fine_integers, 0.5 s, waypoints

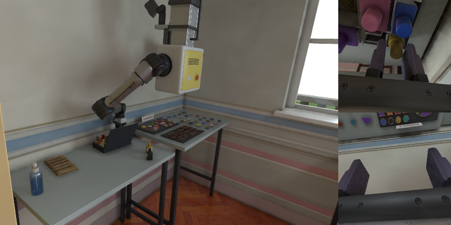R 280 -300 1419, 0 0 -100, 0 100 0, 94. L 399 117 915, 0 0 -100, 99 -15 0, 28. Base. Camera -643 1210 1476, 48 -84 -26, -85 -52 7
28038,-30019,141910,-21,-31408,4,9400,39881,11747,91505,23772,20511,-39,2802,0,0,0

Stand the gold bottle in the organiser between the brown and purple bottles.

28054,-30022,141935,-26,-31412,8,9400,33187,8151,98087,23792,20520,-18,5502,-10,0,-1
